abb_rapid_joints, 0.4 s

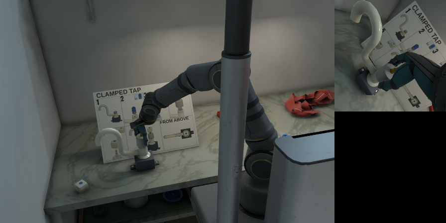R joints -57 18 -14 108 -28 25 51, 425 312 130, -3 0 -100, 96 28 -2, 51, tips 13 7 105, 20 71 106, 5 71 105. Torso joints 514. Base. Camera -541 378 742, 87 -16 -46, -20 -98 -6
MoveAbsJ [-56.6,17.7,-13.6,108.5,-28.4,24.9,51.2], vmax, fine, tool0;
g_MoveTo 51.5;
Set_thumb [12.5,7.0,104.8];
Set_index [20.0,71.2,105.7];
Set_middle [4.8,71.0,105.2];
Set_torso [513.9];
Set_base [0.0,0.0,0.0];

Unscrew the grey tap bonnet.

MoveAbsJ [-70.8,37.1,-25.4,81.8,-23.8,68.3,103.8], vmax, fine, tool0;
g_MoveTo 51.4;
Set_thumb [12.4,7.2,104.8];
Set_index [19.9,71.0,105.7];
Set_middle [4.8,71.4,105.3];
